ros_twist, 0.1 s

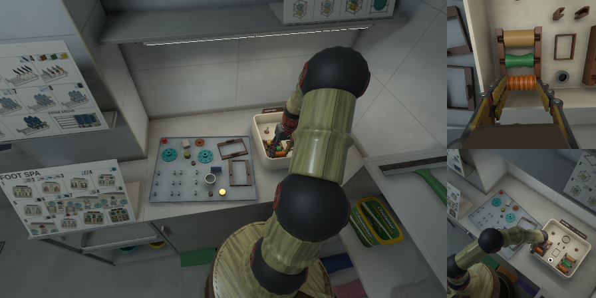R 387 -398 915, 0 0 -100, -41 -91 0, 59. Base. Camera 38 147 1738, 50 -32 -81, -54 -84 0

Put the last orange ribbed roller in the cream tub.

twist: {linear: {x: 0.000, y: 0.000, z: 0.000}, angular: {x: 0.00, y: 0.00, z: 0.00}}
gripper: {position: 0.051}
cmd_vel: {linear: {x: 0.000, y: 0.000}, angular: {z: 0.00}}
